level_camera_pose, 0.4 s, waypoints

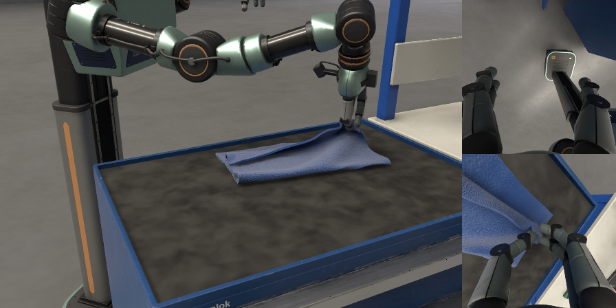R 257 326 937, 13 94 32, 47 -34 82, 1, tips 0 -11 147, 12 8 147, -12 7 148. L 66 130 1506, 0 100 0, -35 0 -94, 126, tips 0 75 145, 12 -74 147, -12 -74 147. Camera 1350, 0 39 92, 100 1 0
R564582484513594532547466582001t500500500i500500500m500500500 L516533627500600500465500406126t500500500i500500500m500500500

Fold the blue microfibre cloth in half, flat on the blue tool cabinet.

R565587487512594532549466580000t500508497i500495498m500493497 L516533626500600500465500406126
